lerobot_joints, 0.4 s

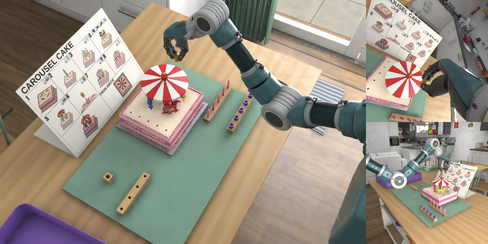R joints 47 13 1 84 8 -95 3, 678 -259 278, 0 0 -100, 99 -13 0, 9, tips 16 34 124, 24 57 125, 6 60 124, -10 43 56, -22 41 51. Torso joints 784. Base. Camera 225 450 1143, 29 -48 -82, -86 -52 0
{"j1.pos": 47.5, "j2.pos": 12.7, "j3.pos": 1.0, "j4.pos": 84.4, "j5.pos": 7.7, "j6.pos": -94.9, "j7.pos": 3.2, "grip.pos": 10, "thumb_x.pos": 16.4, "thumb_y.pos": 34.3, "thumb_z.pos": 123.8, "index_x.pos": 24.1, "index_y.pos": 57.3, "index_z.pos": 124.9, "middle_x.pos": 6.4, "middle_y.pos": 59.9, "middle_z.pos": 124.5, "ring_x.pos": -9.9, "ring_y.pos": 43.1, "ring_z.pos": 56.1, "little_x.pos": -21.7, "little_y.pos": 41.4, "little_z.pos": 50.7, "t1.pos": 784.2, "forward.pos": 0.0, "left.pos": 0.0, "turn_left.pos": 0.0}

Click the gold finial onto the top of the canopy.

{"j1.pos": 47.0, "j2.pos": 12.4, "j3.pos": -3.5, "j4.pos": 78.4, "j5.pos": 12.8, "j6.pos": -87.5, "j7.pos": 0.9, "grip.pos": 0, "thumb_x.pos": 18.8, "thumb_y.pos": 60.6, "thumb_z.pos": 112.6, "index_x.pos": 20.9, "index_y.pos": 43.9, "index_z.pos": 119.6, "middle_x.pos": 5.5, "middle_y.pos": 45.3, "middle_z.pos": 116.8, "ring_x.pos": -10.0, "ring_y.pos": 43.3, "ring_z.pos": 56.0, "little_x.pos": -21.3, "little_y.pos": 41.5, "little_z.pos": 50.7, "t1.pos": 785.2, "forward.pos": -0.1, "left.pos": 0.1, "turn_left.pos": 0.0}
